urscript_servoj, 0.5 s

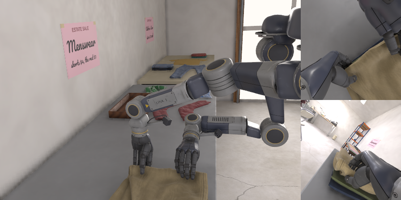R joints 0 0 8 88 72 -92 -93, 362 -38 822, 5 57 -82, 7 82 57, 22, tips 15 27 124, 21 65 125, 4 65 125, -13 66 122, -28 67 109. L joints -47 80 114 32 -103 -68 -80, 531 -53 823, 5 57 -82, 7 82 57, 22, tips 15 -28 125, 21 -65 125, 4 -65 125, -13 -65 122, -27 -67 110. Torso joints 599. Base. Camera 340 784 1357, 17 -94 -30, -98 -17 -5
servoj([0.0056, -0.0048, 0.1315, 1.5385, 1.2516, -1.6058, -1.6203]) # right
rq_move(195) # right
set_thumb([0.015, 0.027, 0.124]) # right
set_index([0.021, 0.065, 0.125]) # right
set_middle([0.004, 0.065, 0.125]) # right
set_ring([-0.013, 0.066, 0.122]) # right
set_little([-0.028, 0.067, 0.109]) # right
servoj([-0.8205, 1.3890, 1.9856, 0.5533, -1.7913, -1.1901, -1.3993]) # left
rq_move(197) # left
set_thumb([0.015, -0.028, 0.125]) # left
set_index([0.021, -0.065, 0.125]) # left
set_middle([0.004, -0.065, 0.125]) # left
set_ring([-0.013, -0.065, 0.122]) # left
set_little([-0.027, -0.067, 0.110]) # left
set_torso([0.599])
set_base([0.000, 0.000, 0.0000])

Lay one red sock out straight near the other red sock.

servoj([0.0104, -0.0024, 0.1362, 1.5611, 1.2523, -1.6215, -1.6002]) # right
rq_move(166) # right
set_thumb([0.015, 0.022, 0.124]) # right
set_index([0.021, 0.071, 0.125]) # right
set_middle([0.004, 0.071, 0.125]) # right
set_ring([-0.013, 0.071, 0.122]) # right
set_little([-0.028, 0.074, 0.109]) # right
servoj([-0.8341, 1.3813, 1.9073, 0.5574, -1.7163, -1.2233, -1.3994]) # left
rq_move(168) # left
set_thumb([0.015, -0.023, 0.125]) # left
set_index([0.021, -0.071, 0.125]) # left
set_middle([0.004, -0.071, 0.125]) # left
set_ring([-0.013, -0.071, 0.122]) # left
set_little([-0.027, -0.073, 0.110]) # left
set_torso([0.598])
